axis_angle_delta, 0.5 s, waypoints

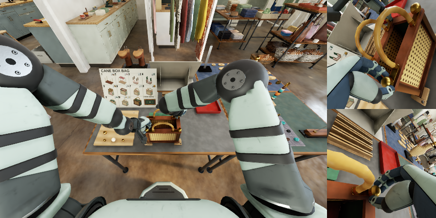R 514 -89 149, -1 -1 -100, 80 -60 0, 17, tips 12 25 104, 20 56 106, 4 53 104, -9 34 50. L 423 96 147, 0 0 -100, -89 45 0, 17, tips 15 -25 104, 21 -55 105, 5 -55 105, -8 -34 51. Base. Head 0 50. Camera 131 1 679, 64 0 -77, 0 -100 0

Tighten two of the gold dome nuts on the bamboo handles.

right position: 0.0 -0.1 -0.1; rotation: 0.01 0.01 1.00 48.1; gripper: 2.1; thumb: 0.0 -0.2 0.0; index: 0.0 0.2 -0.1; middle: 0.0 0.2 0.0; ring: 0.0 0.0 0.0
left position: 0.1 -0.2 0.1; rotation: 0.00 0.00 1.00 48.0; gripper: 2.0; thumb: 0.0 0.1 0.0; index: -0.1 -0.1 0.0; middle: 0.0 -0.2 0.0; ring: 0.0 0.0 0.0
base: 0.0 0.0 0.0
head: 0.1 0.0
